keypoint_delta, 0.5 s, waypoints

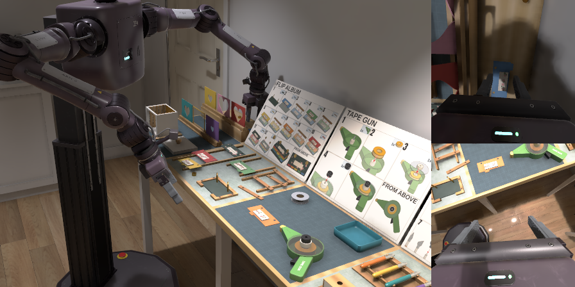R -114 625 1198, 49 86 10, 21 0 -98, 110. L 171 706 2041, -8 98 16, 89 0 45, 44. Camera 771, 0 38 93, 100 0 0

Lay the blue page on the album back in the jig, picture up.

R500500500500500500500500500 L505548498505502489504502490
